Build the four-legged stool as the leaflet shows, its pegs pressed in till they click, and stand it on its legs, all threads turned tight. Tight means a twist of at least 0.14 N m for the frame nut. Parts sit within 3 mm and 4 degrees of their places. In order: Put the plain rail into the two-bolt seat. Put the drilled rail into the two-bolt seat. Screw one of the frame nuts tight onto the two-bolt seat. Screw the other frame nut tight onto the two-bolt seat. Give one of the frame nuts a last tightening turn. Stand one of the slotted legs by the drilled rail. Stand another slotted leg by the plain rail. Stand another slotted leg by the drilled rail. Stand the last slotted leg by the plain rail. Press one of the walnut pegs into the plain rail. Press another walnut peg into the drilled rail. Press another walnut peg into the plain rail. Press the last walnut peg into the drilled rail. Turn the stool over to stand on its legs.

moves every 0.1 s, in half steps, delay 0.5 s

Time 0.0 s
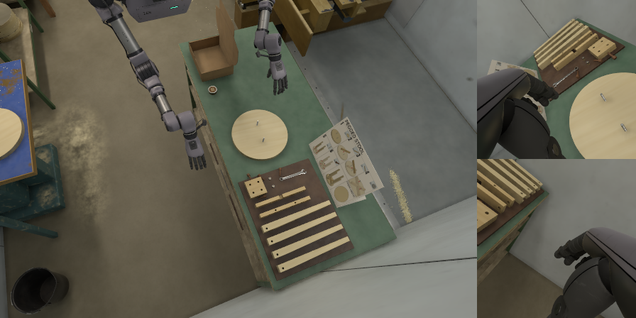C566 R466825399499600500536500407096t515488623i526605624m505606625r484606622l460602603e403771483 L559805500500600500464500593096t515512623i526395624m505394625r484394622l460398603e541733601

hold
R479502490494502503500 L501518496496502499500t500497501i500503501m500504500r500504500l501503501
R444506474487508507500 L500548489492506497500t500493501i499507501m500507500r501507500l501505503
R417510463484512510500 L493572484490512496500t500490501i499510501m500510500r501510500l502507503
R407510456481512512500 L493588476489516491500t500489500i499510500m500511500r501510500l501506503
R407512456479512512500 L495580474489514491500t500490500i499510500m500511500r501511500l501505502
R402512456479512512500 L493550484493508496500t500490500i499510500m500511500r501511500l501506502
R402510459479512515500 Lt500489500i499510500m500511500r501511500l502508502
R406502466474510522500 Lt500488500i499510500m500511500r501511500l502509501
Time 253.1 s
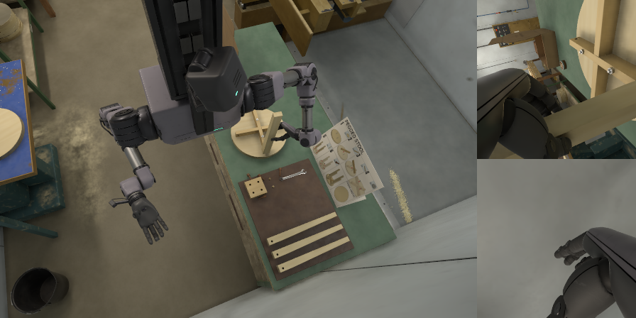C566 R432746298535417456546556431096t515488623i526605624m505606625r484606622l460602603e380758413 L561832435415549479520492402026t515471624i523430625m505431625r487433621l468435609e581738461

hold
Lt502482495i500509498m500507498r500502499
Lt501500500i500500501m500501500r500501500
Lt500501500i500499500m500499500r500499500l500499500
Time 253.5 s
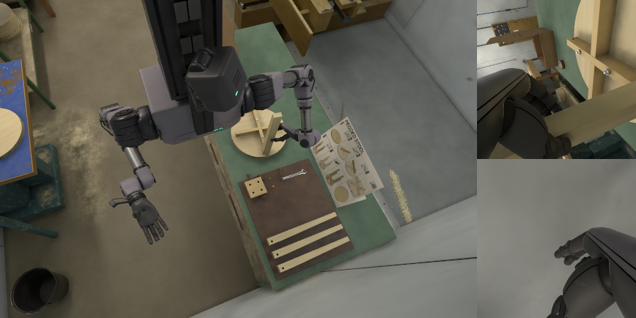C566 R432746298535417456546556431096t515488623i526605624m505606625r484606622l460602603e380758413 L561834435415549478520492402026t514471624i523430625m505431625r487433621l468435609e578741461

hold
Lt500499500i500499500m500498500r500498500l500498500
L500502500t500500499i500499500r500498500l500498500
Lt500504500i500495500m500495500r500495500l499495500
Lt501510500i501492500m500493500r499493500l498490500
Lm500495500
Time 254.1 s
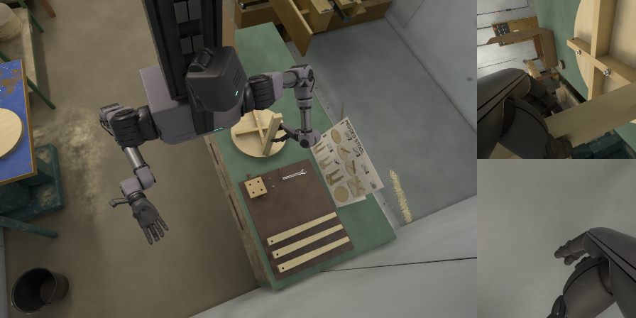C566 R432746298535417456546556431096t515488623i526605624m505606625r484606622l460602603e380758413 L561834435415549478520492402030t514475624i523429625m505430625r487432621l468434609e578741461

Lt501505500i500497500m500498500
Lt500501500i500501500
Li500502500r500499500
L511496503t500499500i500503500
L534492509
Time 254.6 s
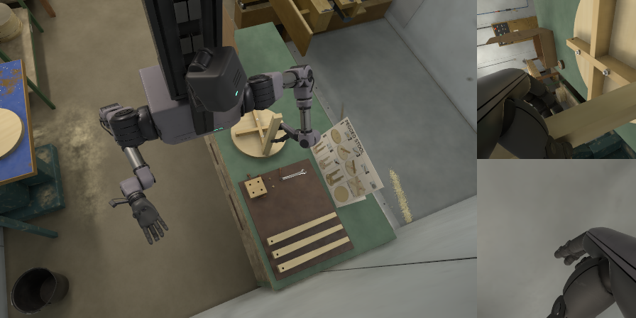C566 R432746298535417456546556431096t515488623i526605624m505606625r484606622l460602603e380758413 L561834435415549478521492402039t514478624i523424625m505425625r487427621l467429609e578742461

L552488514
L558486514
L544488511
hold
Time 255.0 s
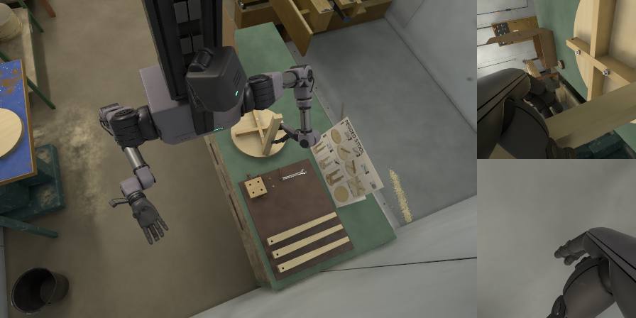C566 R432746298535417456546556431096t515488623i526605624m505606625r484606622l460602603e380758413 L561834435415549478520492402046t515483624i523422625m505423625r487424621l466423609e578742461

L503500500
hold
hold
hold
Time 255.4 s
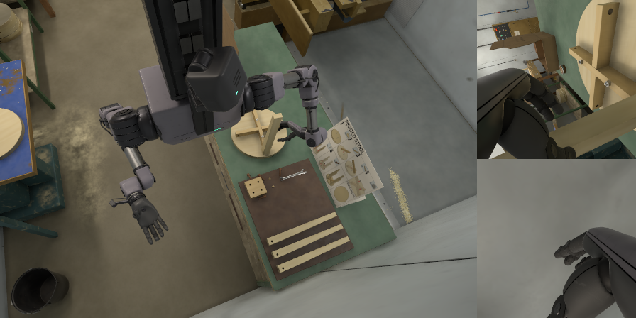C566 R432746298535417456546556431096t515488623i526605624m505606625r484606622l460602603e380758413 L570832437415549478520492402044t515483624i523423625m505423625r487423621l466423609e583738458

hold
L520496458482518498500
L541494416460534497500
L548492395452540494500
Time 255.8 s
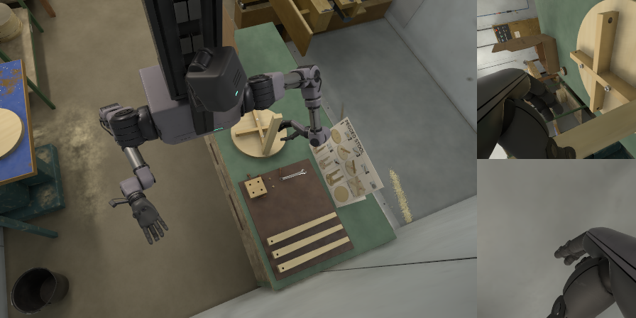C566 R432746298535417456546556431096t515488623i526605624m505606625r484606622l460602603e380758413 L573831438415549478520492402044t515483624i523423625m505423625r487423621l466423609e584738457

L541492399453540495500
L538492396452540494500
L536490393451538492500
L534488394452538491500
L533488396452538491500
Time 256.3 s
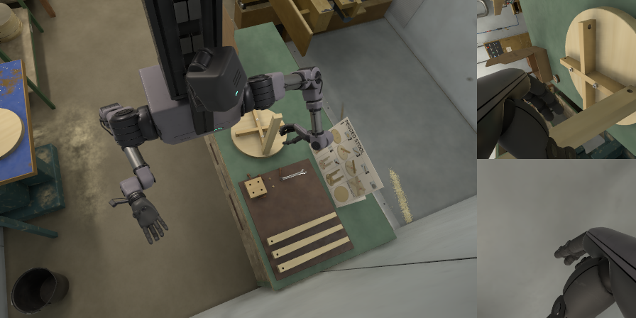C566 R432746298535417456546556431096t515488623i526605624m505606625r484606622l460602603e380758413 L577830429413547482508478403044t515483624i523423625m505423625r487423621l466423609e586739455

L531488394452536491500
L530488393452536491500
L527486396453538489500
L528486394452538488500
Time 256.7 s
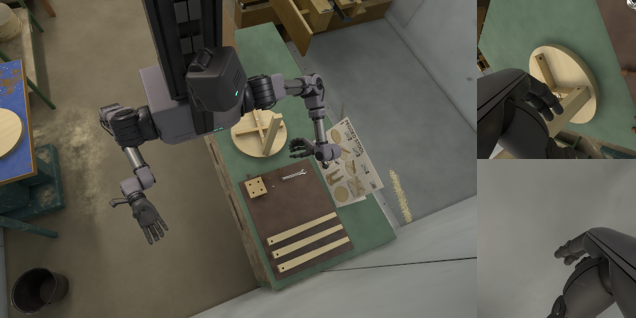C566 R432746298535417456546556431096t515488623i526605624m505606625r484606622l460602603e380758413 L586828406412547492478445419044t515483624i523423625m505423625r487423621l466423609e588743448

L528486394452536488500
L526484397453536489500
L524484396452538488500
L526484394452538485500
